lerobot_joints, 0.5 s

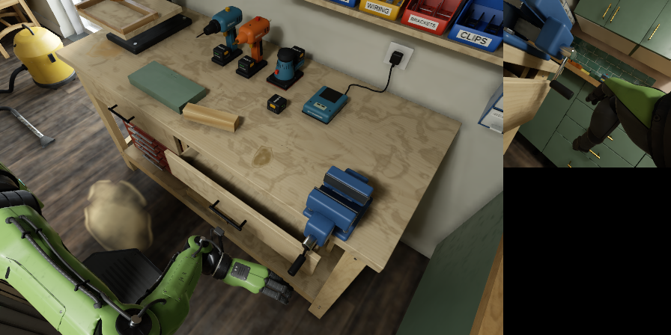R joints -42 88 114 -88 133, 368 -600 841, 22 -52 -82, 22 -80 56, 82, tips 14 -2 124, 21 95 127, 4 95 125, -13 96 122. Torso joints 607. Camera 163 -702 1651, 47 38 -80, 63 -78 -1
{"j1.pos": -42.4, "j2.pos": 88.3, "j3.pos": 114.3, "j4.pos": -88.0, "j5.pos": 132.8, "grip.pos": 86, "thumb_x.pos": 13.6, "thumb_y.pos": -2.0, "thumb_z.pos": 123.5, "index_x.pos": 21.3, "index_y.pos": 94.9, "index_z.pos": 127.3, "middle_x.pos": 3.8, "middle_y.pos": 95.4, "middle_z.pos": 125.2, "ring_x.pos": -12.8, "ring_y.pos": 96.0, "ring_z.pos": 122.0, "t1.pos": 606.5}

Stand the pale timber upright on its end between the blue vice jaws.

{"j1.pos": -16.4, "j2.pos": 73.4, "j3.pos": 129.1, "j4.pos": -92.3, "j5.pos": 88.6, "grip.pos": 86, "thumb_x.pos": 13.8, "thumb_y.pos": -1.9, "thumb_z.pos": 124.3, "index_x.pos": 21.5, "index_y.pos": 99.4, "index_z.pos": 125.3, "middle_x.pos": 4.1, "middle_y.pos": 95.8, "middle_z.pos": 125.9, "ring_x.pos": -12.8, "ring_y.pos": 96.2, "ring_z.pos": 121.9, "t1.pos": 606.5}
